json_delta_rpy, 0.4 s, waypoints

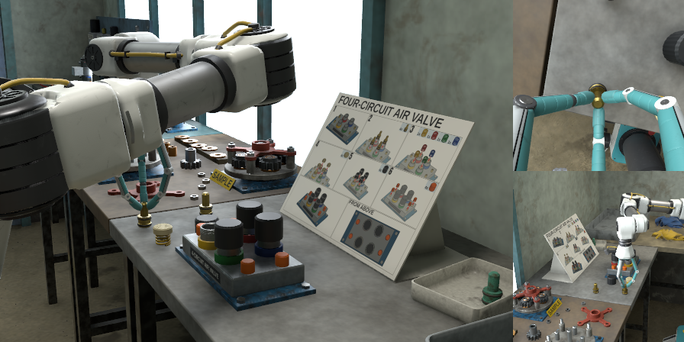R 396 292 51, 0 0 -100, -31 -95 0, 11, tips 0 -12 198, 10 5 199, -10 6 199. Camera -18 -870 433, 48 84 -25, 87 -50 0

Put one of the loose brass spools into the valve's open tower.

{"arm": {"position": {"x": 0.4, "y": -5.3, "z": 85.2}, "grip": 0.00, "thumb": {"thumb_x": 0.0, "thumb_y": 14.2, "thumb_z": -5.2}, "index": {"index_x": -18.1, "index_y": -10.0, "index_z": -8.1}, "middle": {"middle_x": 18.2, "middle_y": -11.9, "middle_z": -8.0}}}
